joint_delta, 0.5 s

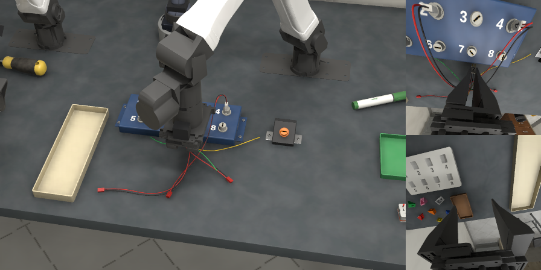R joints 1 25 75 80 90 2, 396 -295 116, -1 0 -100, 1 100 0, 75. L joints 31 27 91 64 89 28, 339 107 36, -3 0 -100, 5 100 0, 10. Camera 1236 325 1000, -67 -15 -72, -19 98 -3

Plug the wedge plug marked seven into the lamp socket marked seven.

L537320652359503346492
